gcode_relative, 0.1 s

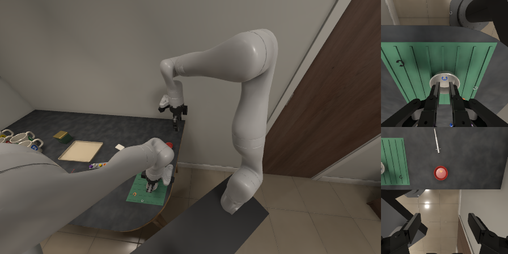R 489 -285 213, 0 0 -100, 76 -65 0, 85. L 340 -29 45, 19 22 -96, -76 65 0, 18. Camera 12 -46 709, 59 -40 -70, -56 -83 0

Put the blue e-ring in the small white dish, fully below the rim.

T2 G91 G1 X0.7 Y0.3 Z11.8 A0.0 B0.0 C0.0 S57.5
